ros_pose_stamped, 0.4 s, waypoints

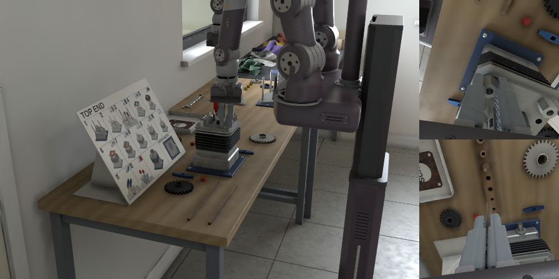R 420 -196 284, 0 1 -100, -100 0 0, 6. L 299 97 171, -1 0 -100, 97 22 0, 16. Base. Camera -159 1514 694, 32 -88 -36, -94 -34 0
right_pose: {position: {x: 0.4200, y: -0.1963, z: 0.2839}, orientation: {x: -0.708, y: 0.706, z: 0.003, w: 0.001}}
right_gripper: {position: 0.0060}
left_pose: {position: {x: 0.2994, y: 0.0972, z: 0.1713}, orientation: {x: -0.623, y: -0.782, z: 0.001, w: 0.003}}
left_gripper: {position: 0.0162}
base: {forward: 0.0000, left: 0.0000, turn_left: 0.000}

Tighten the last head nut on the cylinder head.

right_pose: {position: {x: 0.4199, y: -0.1959, z: 0.2840}, orientation: {x: -0.708, y: 0.706, z: 0.003, w: 0.001}}
right_gripper: {position: 0.0000}
left_pose: {position: {x: 0.2986, y: 0.0988, z: 0.1718}, orientation: {x: -0.907, y: -0.422, z: 0.004, w: 0.004}}
left_gripper: {position: 0.0122}
base: {forward: 0.0001, left: 0.0001, turn_left: 0.000}
